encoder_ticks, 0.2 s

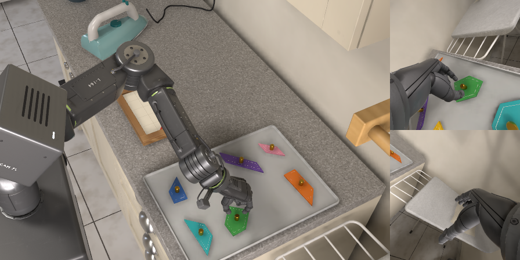R joints -4 112 16 121 91 -58 42, 460 -334 1184, 0 0 -100, 100 0 0, 81, tips 13 -10 103, 18 89 104, 3 90 105, -11 90 102, -24 88 86. L joints 91 35 -111 116 43 -59 79, 491 50 960, 0 0 -100, -94 34 0, 16, tips 12 -20 105, 13 -59 106, 5 -37 62, -8 -34 55, -18 -33 50. Torso joints 779. Base. Camera 159 -494 1937, 25 63 -73, 93 -37 0
2002,3326,2231,3430,3084,1383,2528,81,13,-10,103,18,89,104,3,90,105,-11,90,102,-24,88,86,3084,2447,787,3372,2534,1375,2951,16,12,-20,105,13,-59,106,5,-37,62,-8,-34,55,-18,-33,50,779,0,0,2048

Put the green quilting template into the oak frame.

2002,3326,2231,3430,3084,1383,2528,81,13,-10,103,18,89,104,3,90,105,-11,90,102,-24,88,86,3078,2445,785,3367,2527,1378,2954,14,13,-22,105,13,-55,106,5,-37,63,-8,-34,55,-18,-33,50,779,0,0,2048
